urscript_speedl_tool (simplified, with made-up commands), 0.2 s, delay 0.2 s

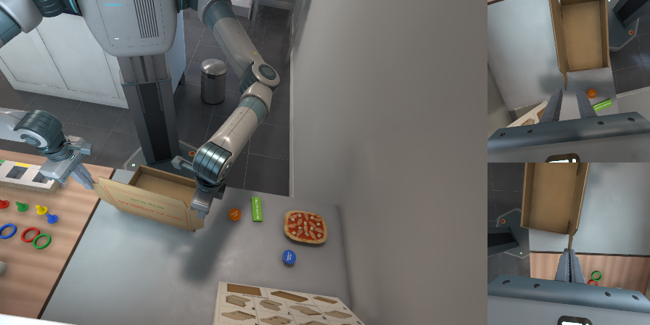R -405 759 425, 10 100 0, -22 2 -98, 2. L -34 714 342, -8 100 4, 22 -2 97, 33. Base. Camera 1757, 10 80 59, 99 -12 0

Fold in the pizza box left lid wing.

right: speedl(in_tool([0.000, 0.000, 0.000, 0.00, 0.00, 0.00]), a=5)
right: rq_move(255)
left: speedl(in_tool([-0.004, 0.004, 0.054, 0.00, 0.00, 0.00]), a=5)
left: rq_move(196)
set_base([0.000, 0.000, 0.00])
